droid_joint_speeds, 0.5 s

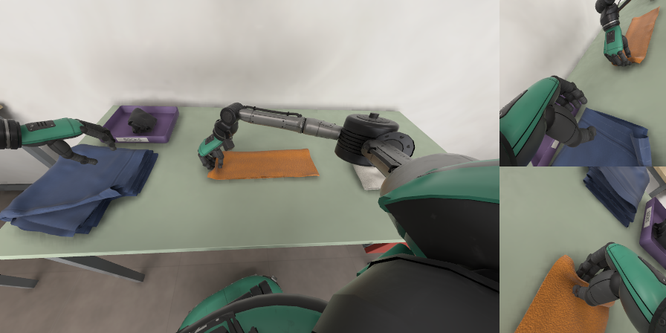R joints 73 41 -78 85 86 -60 -30, 535 -119 817, -7 -16 -99, 36 92 -17, 10, tips 15 32 125, 21 60 126, 4 55 126, -13 52 122, -28 52 109. L joints 69 51 -59 81 114 -58 -54, 588 174 948, 11 -29 -95, -37 88 -31, 42, tips 15 -18 124, 21 -75 125, 4 -76 125, -13 -75 122, -28 -78 109. Torso joints 244. Base. Head -26 43. Camera 127 -36 1292, 57 -32 -76, -43 -90 5

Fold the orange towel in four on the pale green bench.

[0.04, -0.04, -0.03, -0.03, -0.04, -0.08, 0.05, 1.00, -0.001, -0.003, 0.001, 0.000, -0.020, -0.002, 0.000, -0.009, 0.000, 0.000, -0.005, 0.000, 0.000, 0.000, 0.000, 0.00, 0.00, 0.00, 0.00, 0.00, 0.00, 0.00, 0.56, 0.000, 0.000, 0.000, 0.000, 0.000, 0.000, 0.000, 0.000, 0.000, 0.000, 0.000, 0.000, 0.000, 0.000, 0.000, 0.000, 0.000, 0.000, 0.000, 0.00, 0.00]
